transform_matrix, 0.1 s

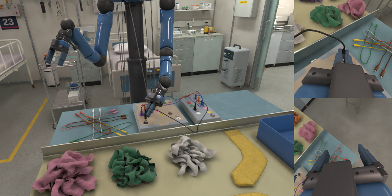R 430 -531 367, 45 -40 -80, -67 -74 0, 94. L 654 -66 96, 55 -61 -57, -74 -67 0, 10. Base. Camera 1576 -230 630, -89 16 -42, 19 98 -3
right matrix: 0.596 -0.668 0.446 0.430 -0.532 -0.744 -0.403 -0.531 0.601 0.003 -0.799 0.367; gripper: 0.094
left matrix: 0.382 -0.743 0.550 0.654 -0.421 -0.669 -0.612 -0.066 0.823 0.002 -0.569 0.096; gripper: 0.010
base: 0.000 0.000 0.000

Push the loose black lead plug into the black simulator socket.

right matrix: 0.596 -0.668 0.446 0.430 -0.532 -0.744 -0.403 -0.531 0.601 0.002 -0.799 0.367
left matrix: 0.382 -0.743 0.550 0.654 -0.421 -0.670 -0.612 -0.066 0.823 0.002 -0.569 0.087; gripper: 0.000
